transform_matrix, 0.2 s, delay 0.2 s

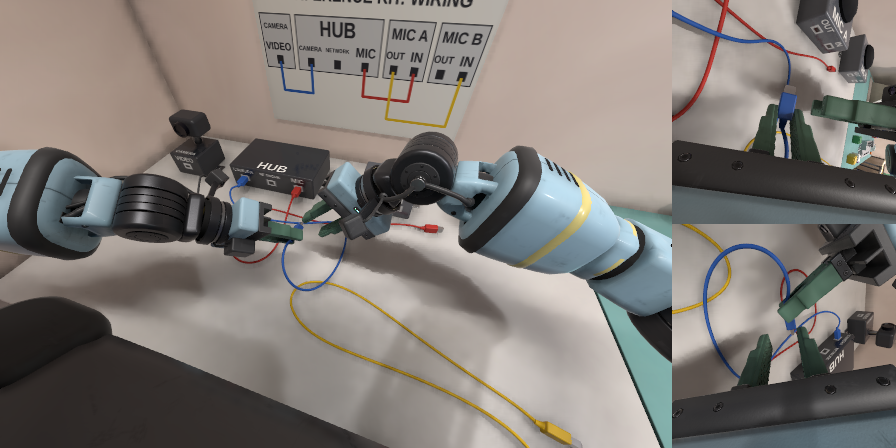R 478 143 111, -1 70 -71, -1 71 70, 30. L 455 186 86, 50 -59 -63, 0 -73 69, 16. Base. Camera 211 23 437, 63 20 -75, 31 -95 0
right matrix: -1.000 -0.013 -0.013 0.478 -0.018 0.711 0.703 0.143 -0.001 0.703 -0.711 0.111; gripper: 0.030
left matrix: 0.863 0.001 0.505 0.455 0.347 -0.727 -0.592 0.186 0.366 0.686 -0.628 0.086; gripper: 0.016
base: 0.000 0.000 0.000

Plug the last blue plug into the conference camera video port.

right matrix: -0.969 -0.194 -0.150 0.489 -0.245 0.755 0.609 0.104 -0.005 0.627 -0.779 0.121
left matrix: 0.865 0.005 0.501 0.477 0.286 -0.827 -0.484 0.271 0.412 0.562 -0.717 0.080; gripper: 0.000
